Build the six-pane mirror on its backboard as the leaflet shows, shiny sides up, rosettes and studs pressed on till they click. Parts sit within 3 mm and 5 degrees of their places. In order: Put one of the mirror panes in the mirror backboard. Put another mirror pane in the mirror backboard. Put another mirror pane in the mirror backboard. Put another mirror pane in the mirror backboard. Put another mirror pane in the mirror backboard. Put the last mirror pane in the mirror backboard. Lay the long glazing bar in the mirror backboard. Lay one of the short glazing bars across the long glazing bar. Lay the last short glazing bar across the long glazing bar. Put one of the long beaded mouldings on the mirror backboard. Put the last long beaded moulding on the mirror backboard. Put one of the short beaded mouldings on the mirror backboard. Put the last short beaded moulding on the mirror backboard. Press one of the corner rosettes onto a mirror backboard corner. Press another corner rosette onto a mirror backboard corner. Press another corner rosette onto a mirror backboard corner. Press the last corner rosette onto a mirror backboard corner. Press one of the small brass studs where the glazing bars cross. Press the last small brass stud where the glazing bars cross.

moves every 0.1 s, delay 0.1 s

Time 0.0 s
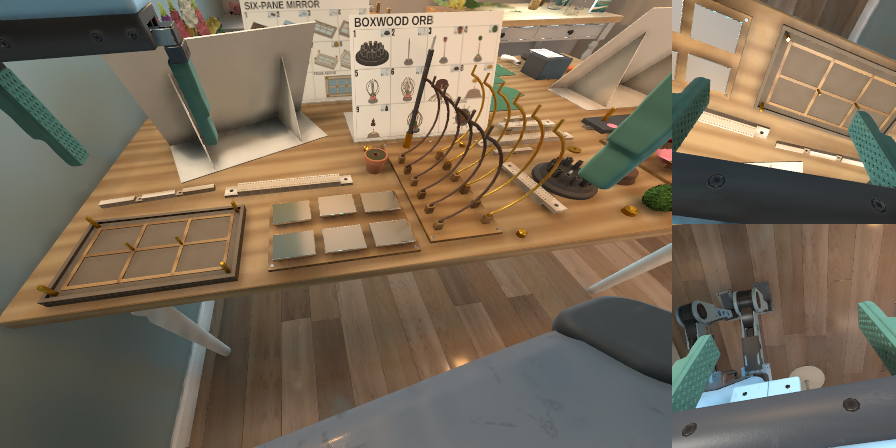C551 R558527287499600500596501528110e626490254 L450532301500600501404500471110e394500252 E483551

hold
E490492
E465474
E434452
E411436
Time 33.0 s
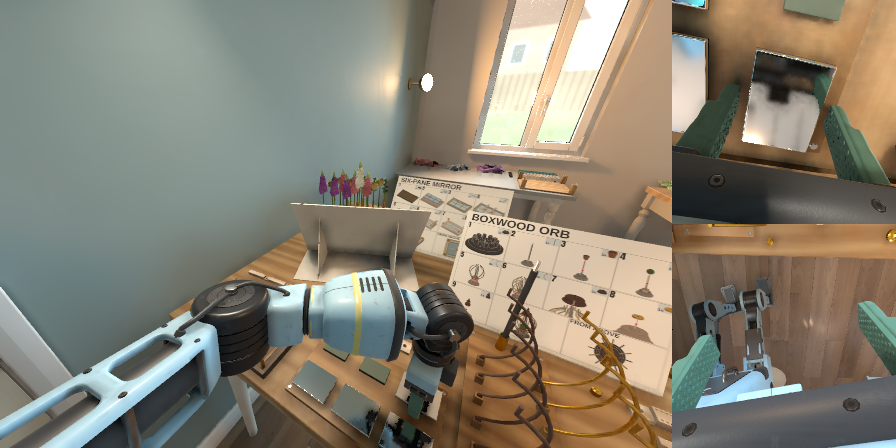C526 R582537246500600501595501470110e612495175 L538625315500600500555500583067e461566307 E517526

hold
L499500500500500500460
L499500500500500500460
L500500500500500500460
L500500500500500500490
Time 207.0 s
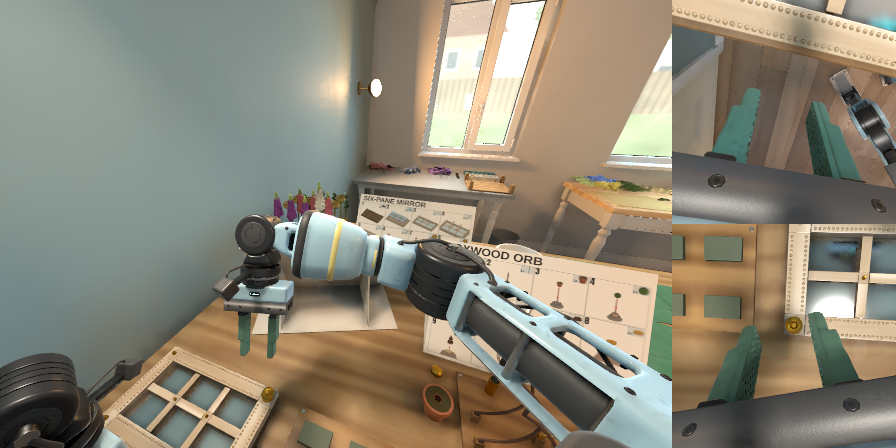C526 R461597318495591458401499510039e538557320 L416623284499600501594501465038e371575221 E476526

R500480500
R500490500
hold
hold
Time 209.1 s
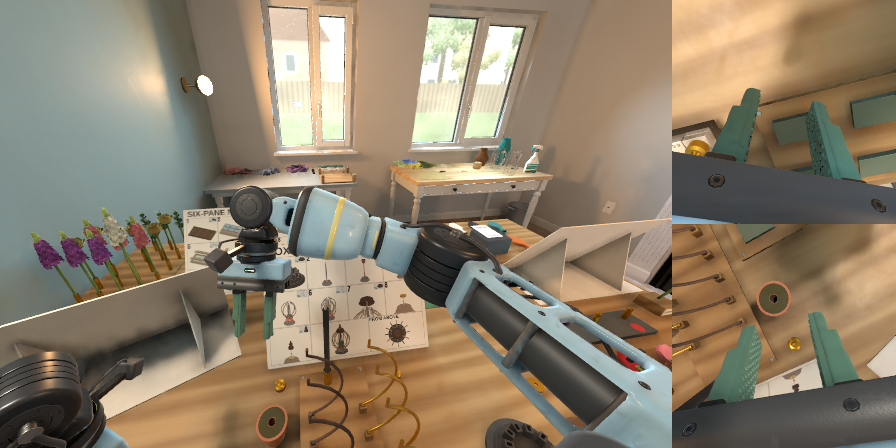C526 R461587318495591458401499510039e536552320 L416623284500600500594500465038e371576221 E476526

hold
hold
L501500500
hold
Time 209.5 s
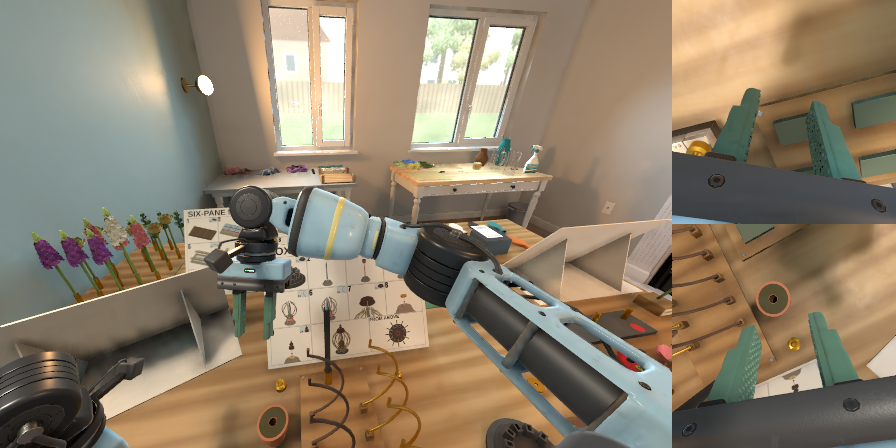C526 R461587318495591458401499510039e537552320 L416623284500600500594500465038e372576221 E476526

hold
E502500
E518500
E546500
E580500
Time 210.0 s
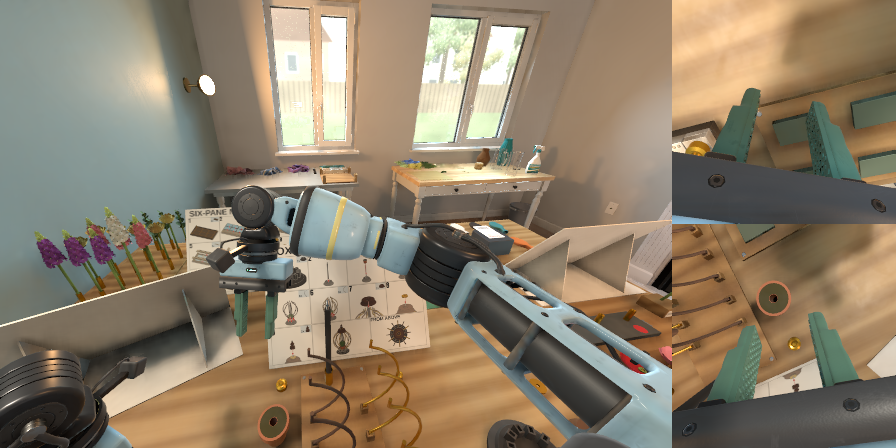C526 R465587320494591458401500514039e540551319 L418623287500600500592500461038e371576226 E478526

E608499
E626499
E628499
E614499
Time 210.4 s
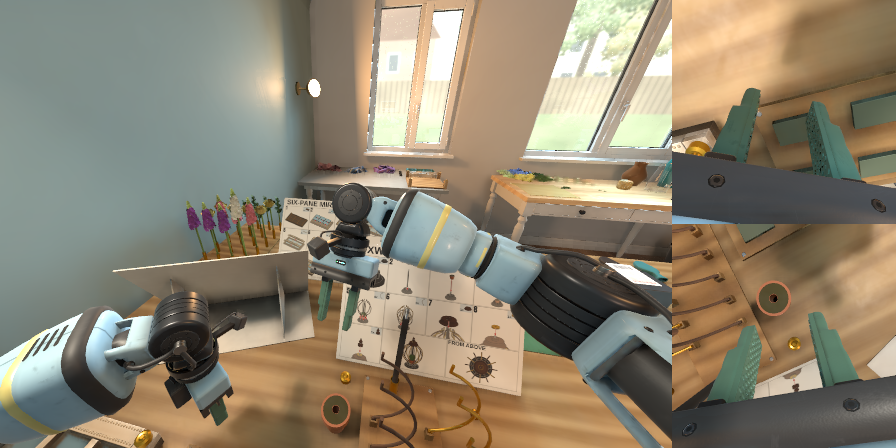C526 R510587324476591466418500557039e577552289 L454623315500600500565500424038e385576282 E505526

E587499
E551499
hold
hold
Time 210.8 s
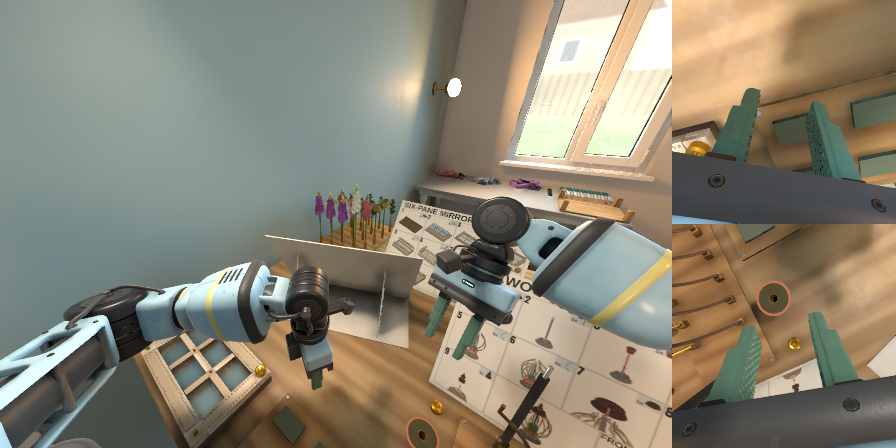C526 R543587313465591476442500582039e594552257 L487623325500600500535500406038e411576317 E525526

hold
hold
hold
hold
R514499503503500497500 L512500499500503500500
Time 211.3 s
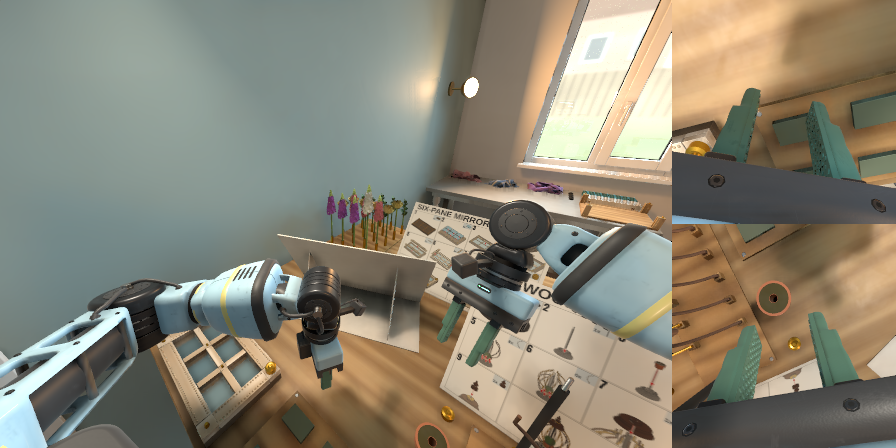C526 R546587312465591477445500583039e595552255 L490623325500600500533500405038e413576319 E526526

R530498507506500494500 L526501498500506499500
R544497510508501492500 L539501497501509499500
R552496512510501490500 L546501497501511498500
R554495511511500489500e517488485 L548500497501512498500
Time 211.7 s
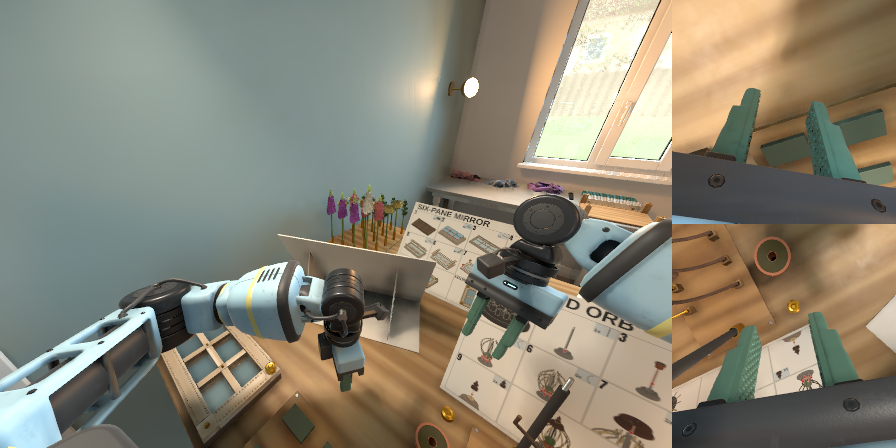C526 R563586316476596488445496584039e600549250 L506624324502600501520500402038e428577321 E526526

R554495506511501488500e520488482 L549501496501513498500
R549494492512501487500e529491470 L549501496501512498500
R544493478513501487500 L550501496501512498500
R534491467512501488500 L550500496502512498500
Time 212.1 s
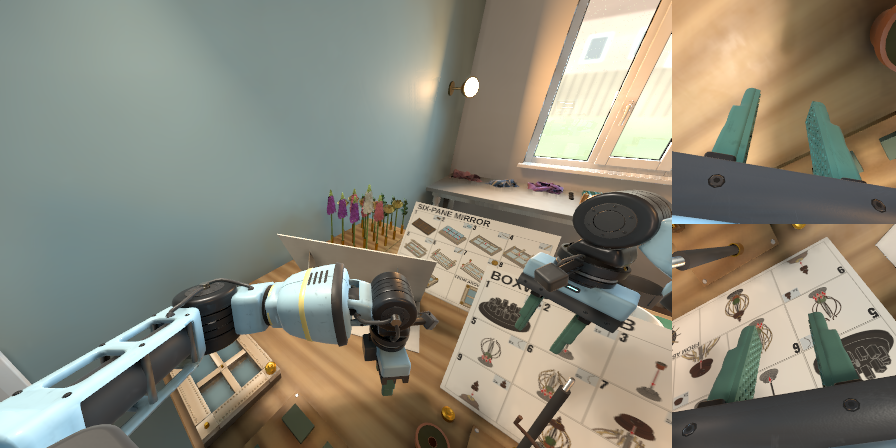C526 R585583312494600507445492583039e613545238 L528624322504600501501501400038e448577320 E526526

R524493462510500490500 L549503494501512499500
R516494468507500492500 L547506491500511501500
R510496478504501495500 L543509487500510502500
R505499489502500498500 L533513487500508503500
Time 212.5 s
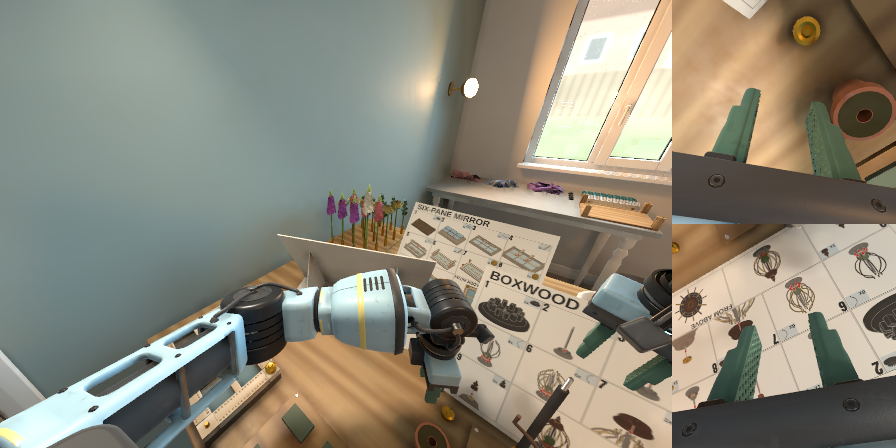C526 R593581299507598518445489582039e622545222 L548626318503600501484501401038e469575314 E526526

L523516489499505503500
L512518494
L504517498
L500511500
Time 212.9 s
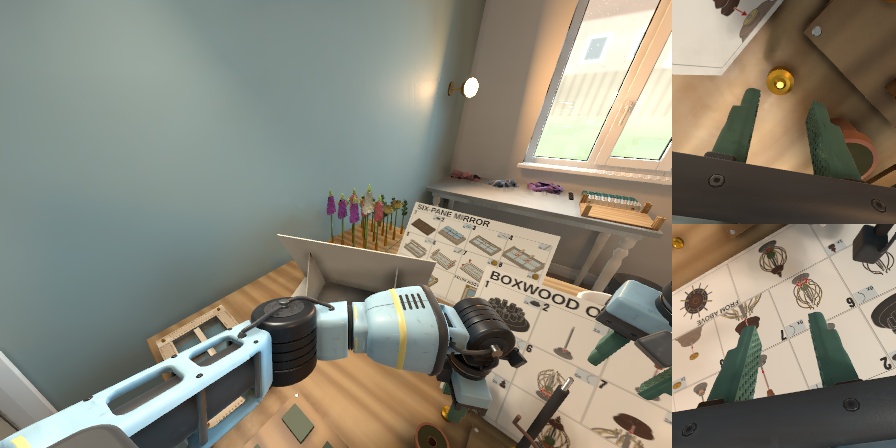C526 R594581298507598519444488582039e623545221 L554633315500600500480500402038e477576309 E526526

hold
hold
hold
L501506501
L503512502
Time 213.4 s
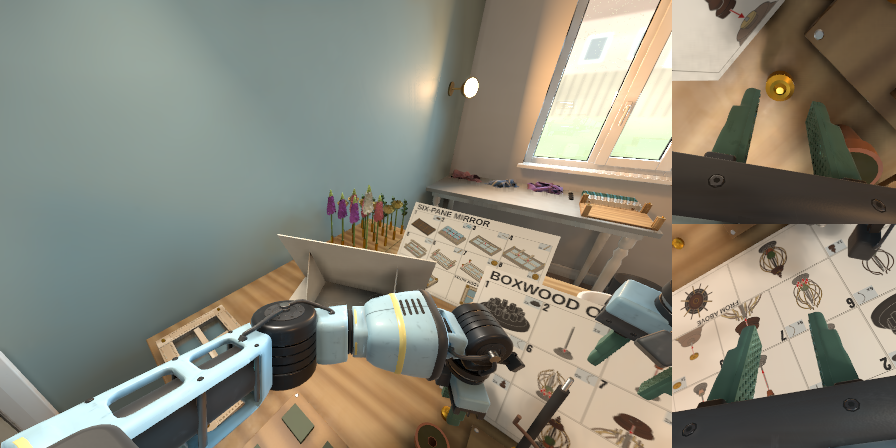C526 R593581298507598519444488582039e623545221 L555635315500600500480500402038e477577309 E526526

R500500500 L503513502
L502511501
L501511500
L500510500
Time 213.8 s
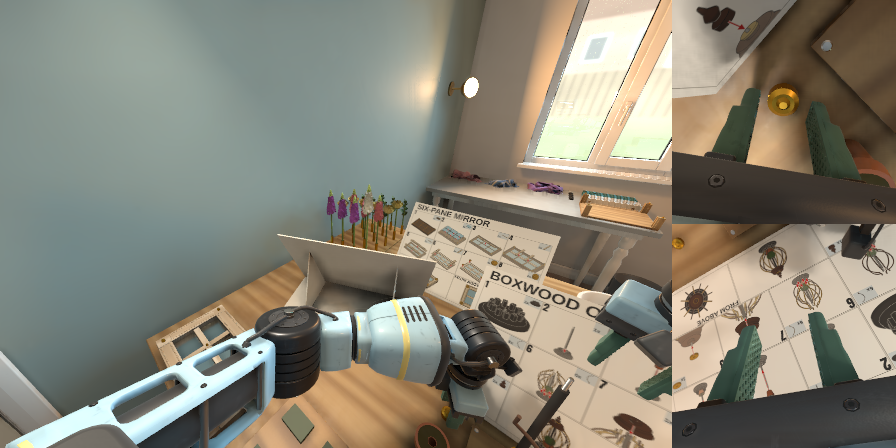C526 R593581298507598519444488582039e623545221 L556640315500600500480500402038e479579307 E526526

hold
L500502500
hold
L500500500
hold
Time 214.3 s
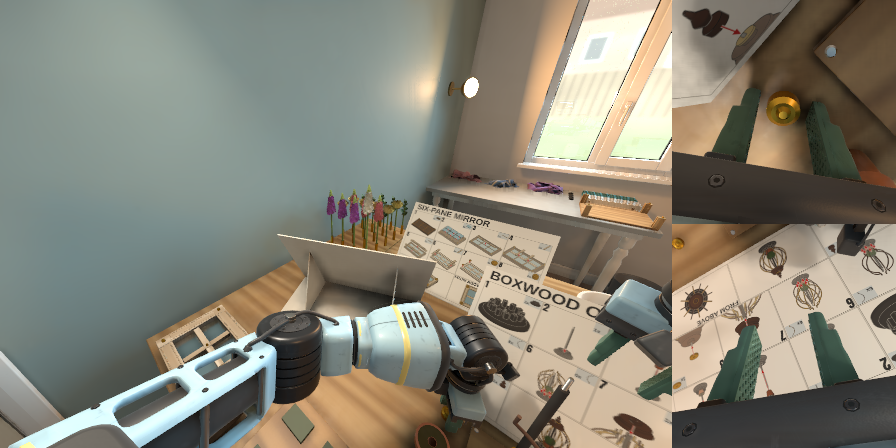C526 R593580298507598519444488582039e623545221 L556643315500600500480500402038e479580306 E526526

hold
L500500500500500500462
hold
hold
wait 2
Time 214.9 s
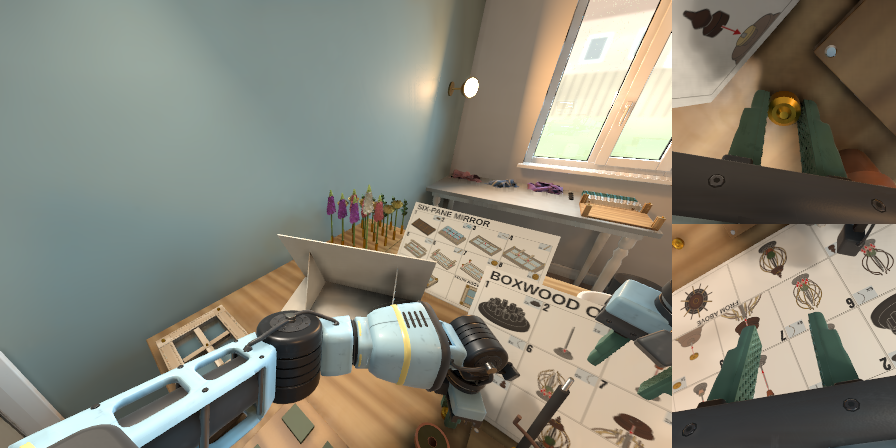C526 R593580298507598519444488582039e623545221 L556643315500600500480500402024e479580306 E526526

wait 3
L499489500
L497478501
L490472505501498499500
L481472508501496498500
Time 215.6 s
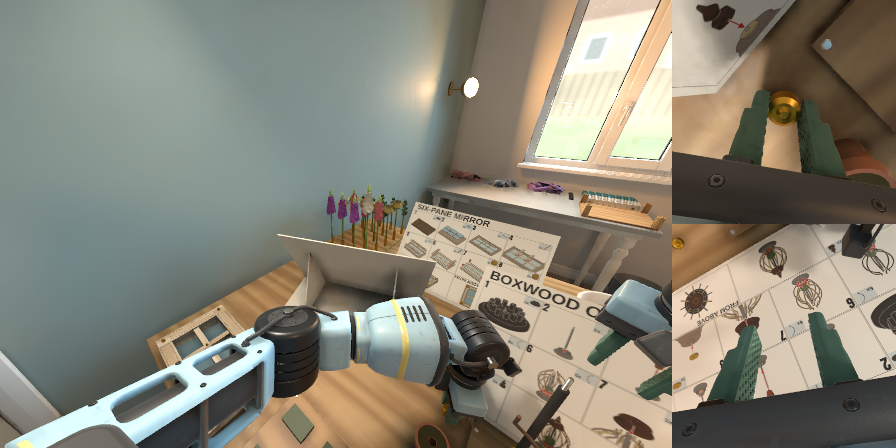C526 R593581298507598519444488582039e623545221 L555638315500600500480500402024e478578308 E526526

L469473511501494497500
L460476512500492497500
L453484510499490498500
L448493507499488500500
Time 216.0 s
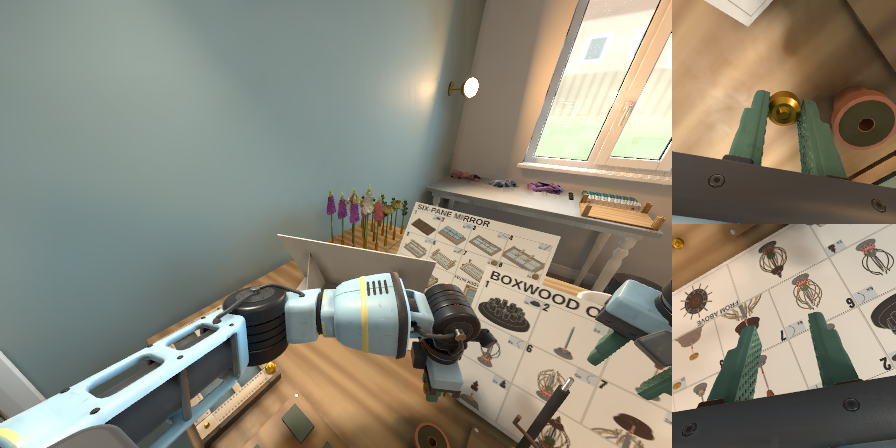C526 R593581298507598519444488582039e623545221 L540625321505600502491503400024e457575319 E526526

L447498504499487502500
L447499504498487502500
L447499504498487502500
L446499505499487502500
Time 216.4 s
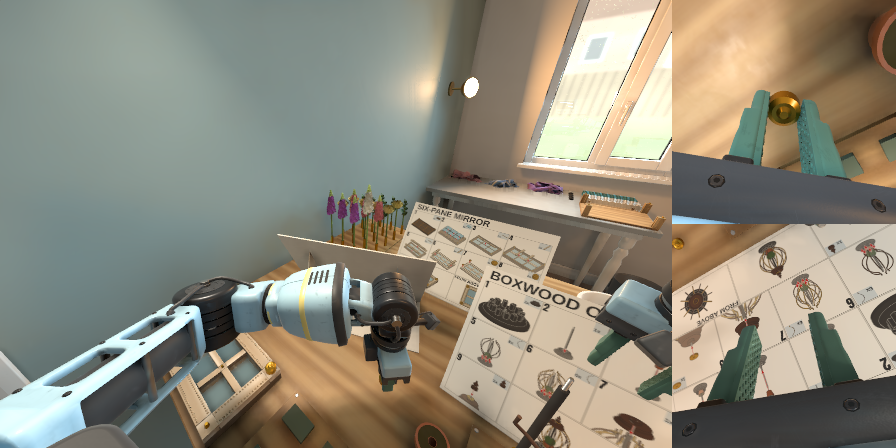C526 R593581298507598519444488582039e623545221 L520624323504600502508501400024e440576322 E526526

L447500506499488502500
L447500507499490502500
L447499508499491502500
L448499509499492501500
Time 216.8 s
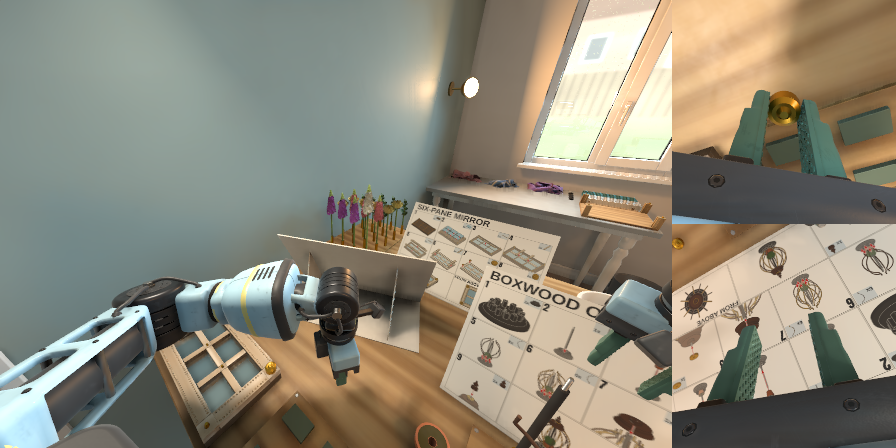C526 R593581298507598519444488582039e623545221 L493623326501600501527501404024e412575319 E526526

L449499510499493501500
L448500511500494501500
L449500512500495501500
L449500513499496500500
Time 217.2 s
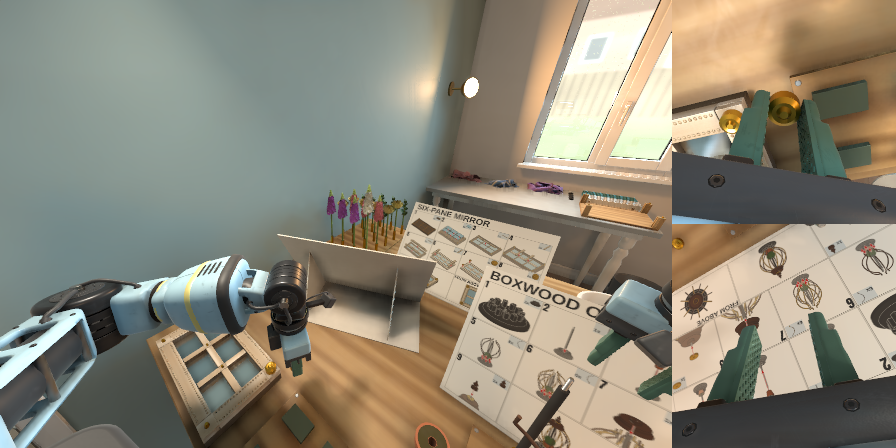C526 R593581298507598519444488582039e623545221 L470623331500600501537501407024e392570312 E526526

L450499514500497500500
L449500514500497500500
L449500514500496500500
L449499514500496500500
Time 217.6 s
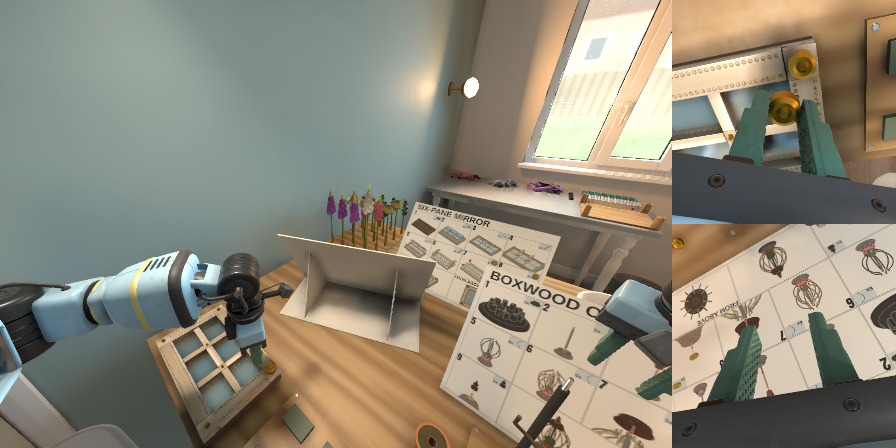C526 R593581298507598519444488582039e623545221 L450623336500600500541500409024e380565304 E526526

L449499514500497501500
L449500514500497501500
L449500514500497500500
L450500514500497500500
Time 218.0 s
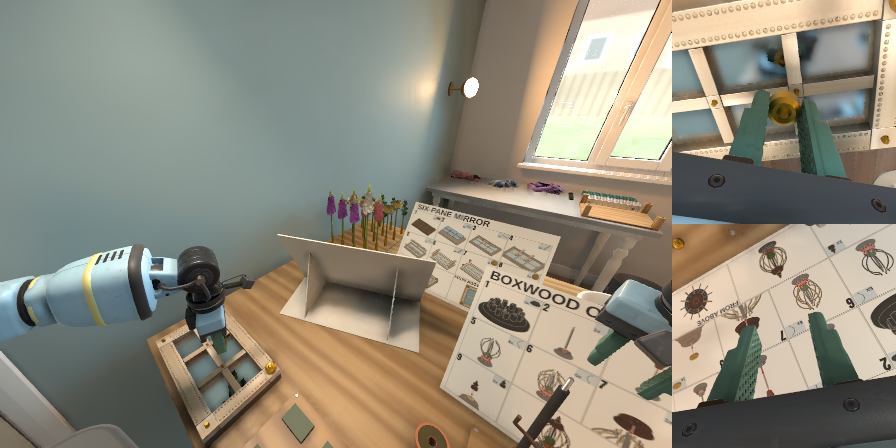C526 R593581298507598519444488582039e623545221 L427623342500600500546500411024e368558293 E526526

L449499514500496500500
L449499514500496500500
L449500514501497500500
L451501513501497501500
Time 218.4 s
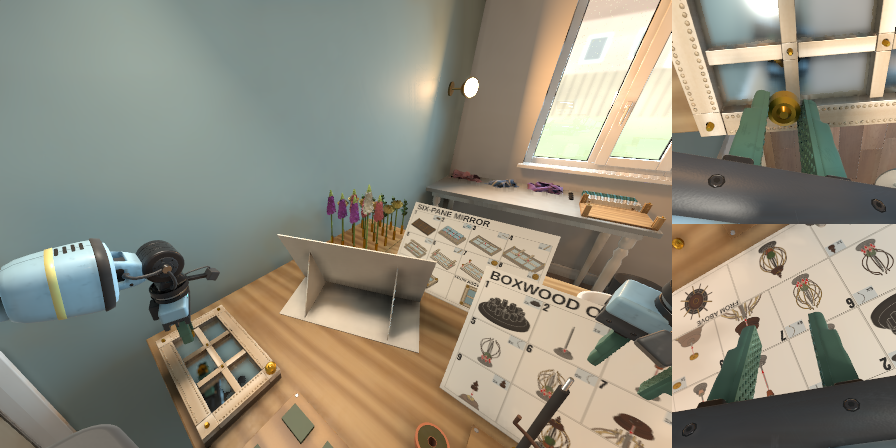C526 R593580298507598519444488582039e623545221 L405622348500600500551500414024e363552285 E526526

L457503511500497501500
L466507510500497500500
L481513506
L494516501
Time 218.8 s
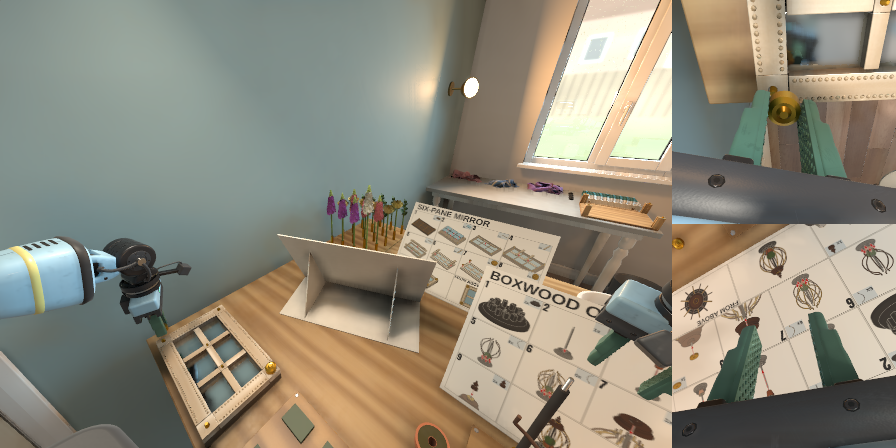C526 R593580298507598519444488582039e623545221 L386624354500600500554500416024e361550283 E526526

L500511500
hold
hold
hold
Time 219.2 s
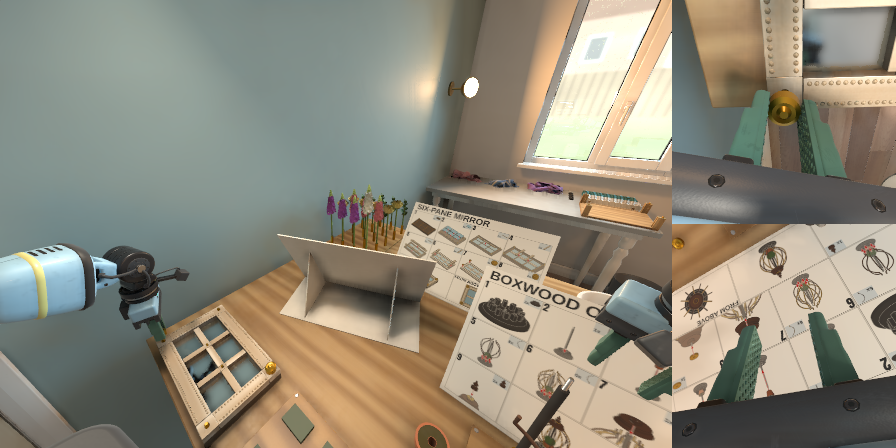C526 R593580298507598519444488582039e623545221 L384629354500600501555501416024e362551284 E526526

L500505499
L500509499
L500509499
L500507500
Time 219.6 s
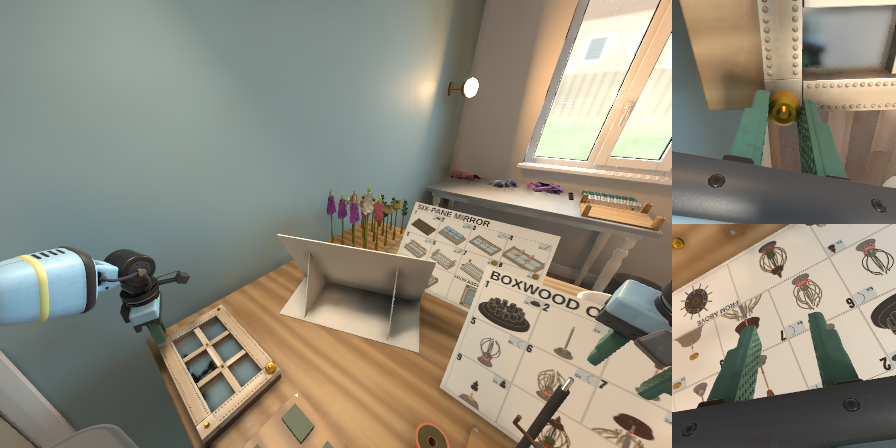C526 R593580298507598519444488582039e623545221 L384631354500600500555500416024e362551284 E526526

L500507500
L500507500
hold
hold
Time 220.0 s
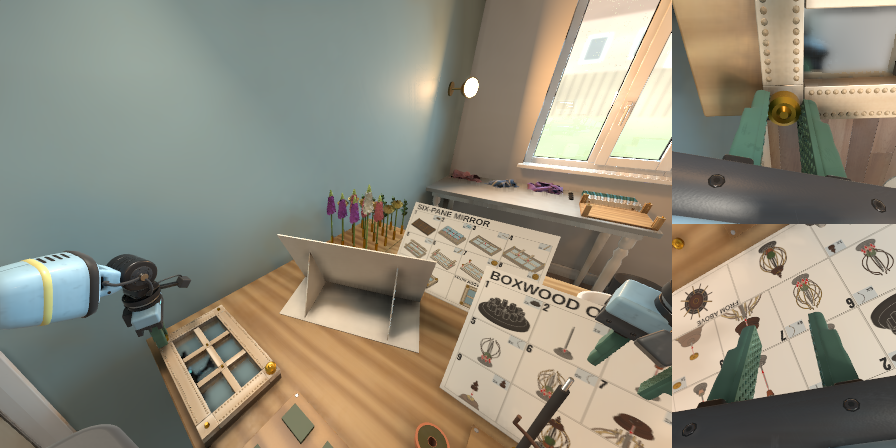C526 R593580298507598519444488582039e623545221 L384634354500600501555501416024e362552284 E526526

hold
L500505500
L500508500
L500509500
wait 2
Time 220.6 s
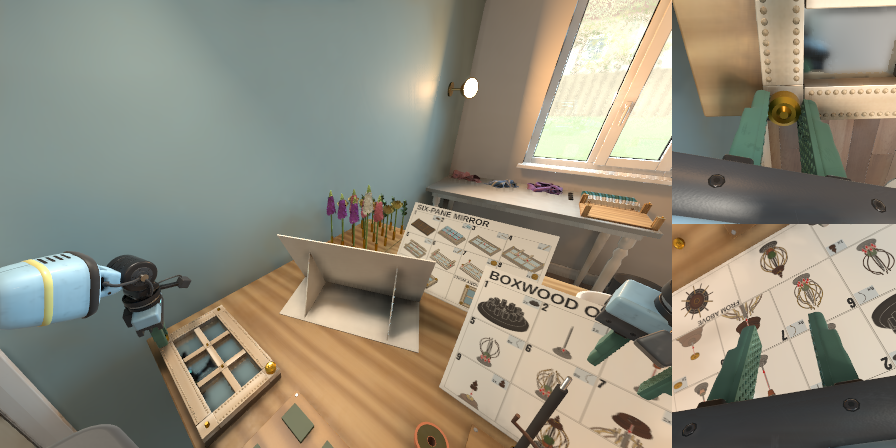C526 R593581298507598519444488582039e623545221 L384634354500600501555501416024e362552285 E526526

L500503501
L500498500
hold
L500497501
hold
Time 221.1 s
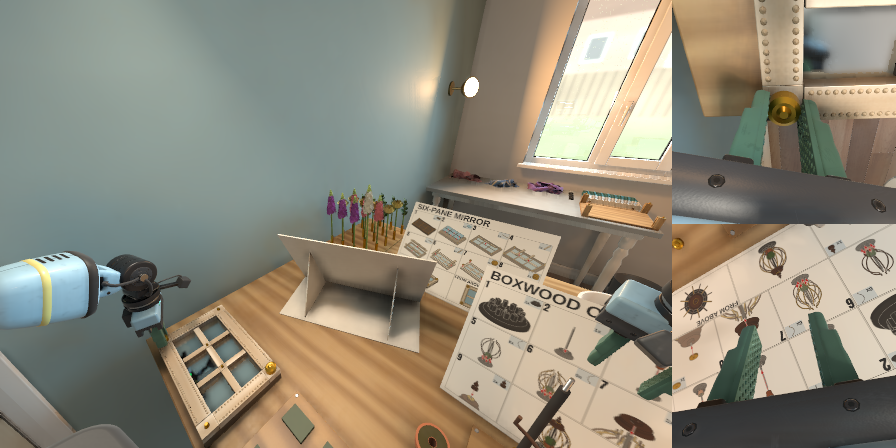C526 R593580298507598519444488582039e623545221 L384634353500600501555501416024e362552284 E526526

hold
hold
L500498500500500500510
L500497500
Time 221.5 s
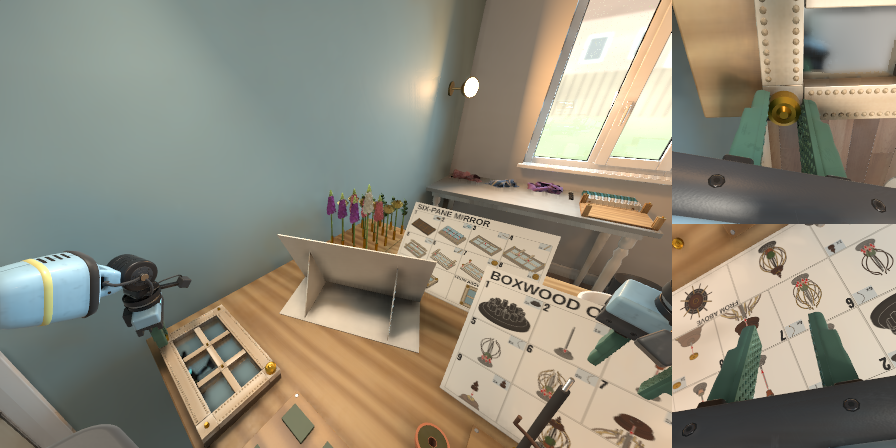C526 R593580298507598519444488582039e623545221 L384634354500600501554501416024e362552284 E526526

L500489499
L502481500
L507476503500501498500
L513473506500502497500
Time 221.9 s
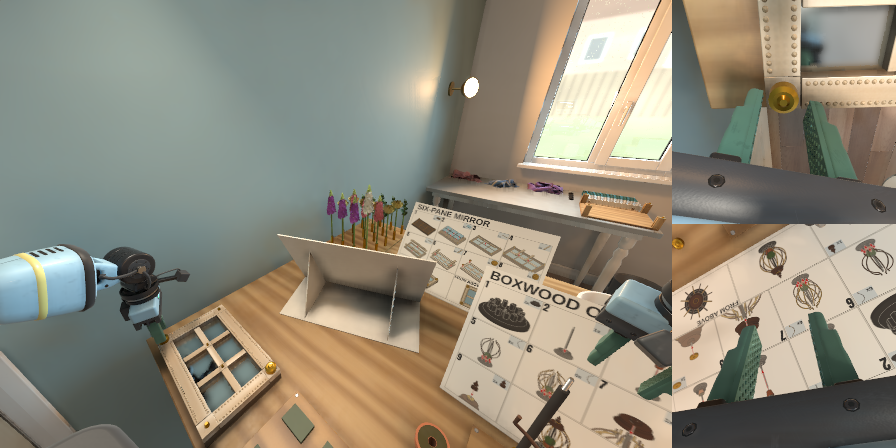C526 R593580298507598519444488582039e623545221 L385628354500600501554501416034e362551284 E526526

L522470511501503496500
L530469516502504494500
L534468518503504493500
L534467519503504493503
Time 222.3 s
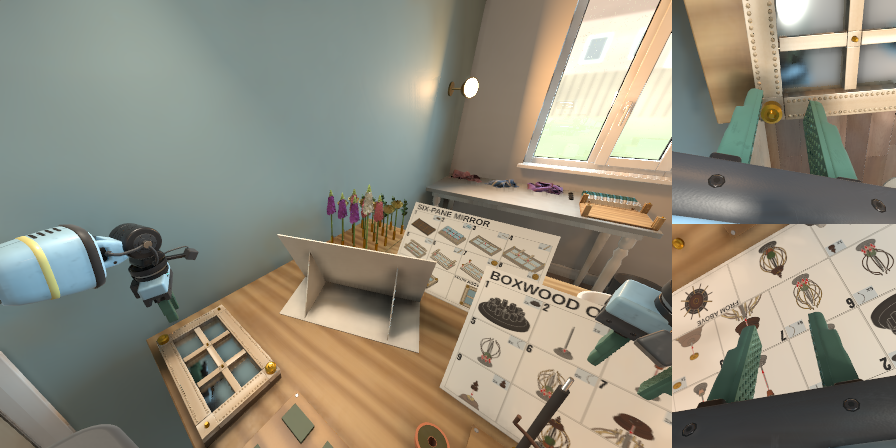C526 R593581298507598519444488582039e623545221 L395614360508600503550499413034e363551286 E526526

L534466518502504493500e511505519
L535466518503504493500
L536464519504504493500
L534467518503504494500
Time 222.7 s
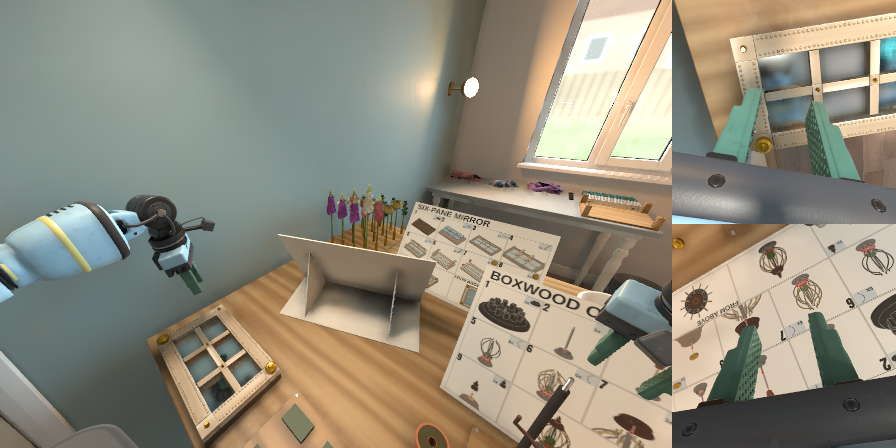C526 R593580298507598519444488582039e623545221 L411599368519598507544498410037e368554293 E526526

L534467519503504494500
L535466519503504493500
L535466518504504493500
L534466518504504494503
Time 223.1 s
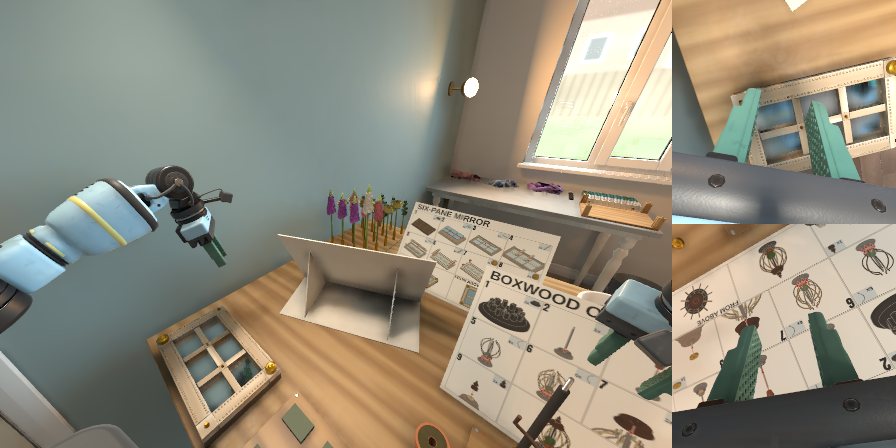C526 R593580298507598519444488582039e623545221 L426584376529595510538498408037e377555303 E526526

L532468517504504494500
L530470516504504494500
L522477512503503496500
L515485508502502497500
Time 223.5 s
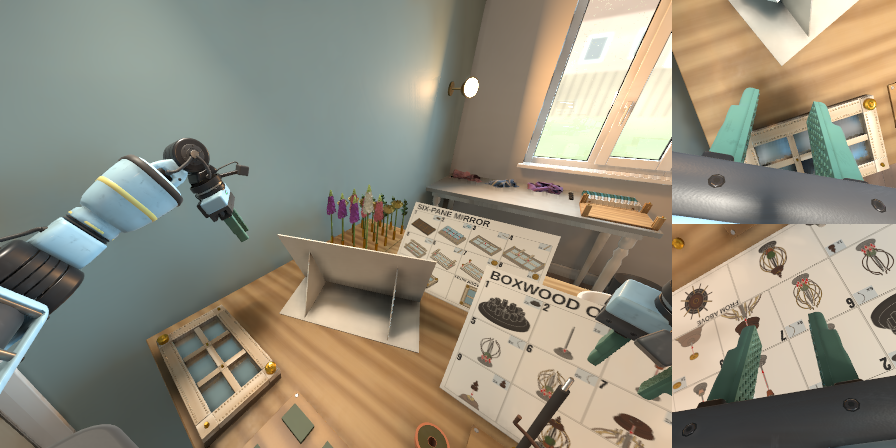C526 R593580298507598519444488582039e623545221 L440569383538591513532500405040e390552313 E526526

L508493504
L502498502
hold
hold
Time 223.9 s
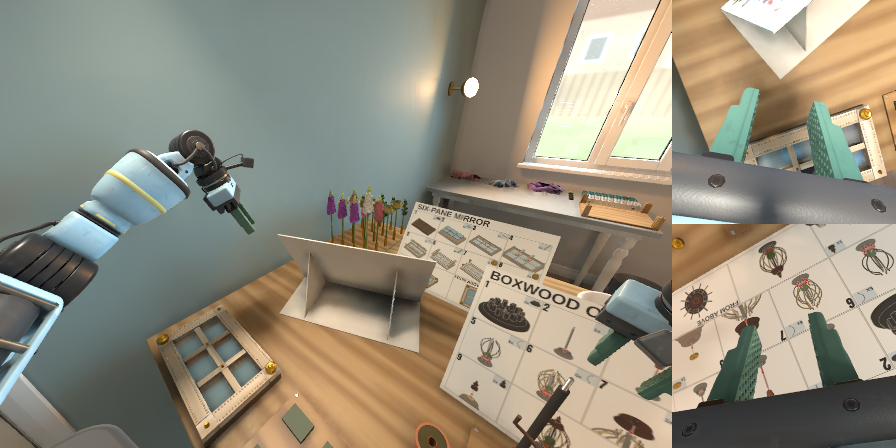C526 R593580298507598519444488582039e623545221 L442567384540591513531500405040e392552314 E526526

hold
B500501495
B501504487
B502506478
B502508469
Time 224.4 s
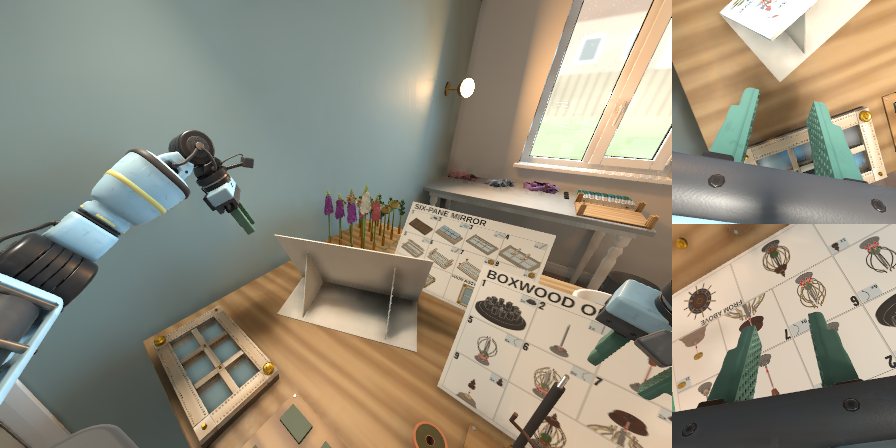C526 R593580298507598519444488582039e623545220 L442567384540591513531500405040e392552316 E526526

B503510460
B504513452
L500500500 B504515445
B505516438
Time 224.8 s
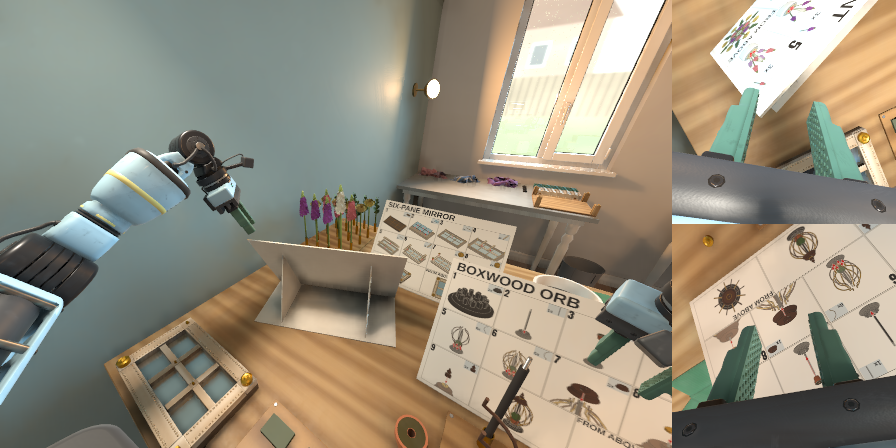C526 R593580298507598519444488582039e623545218 L442567384540591513531500405040e393552317 E526526

B505517432
B506518428
B506519424
B506520423
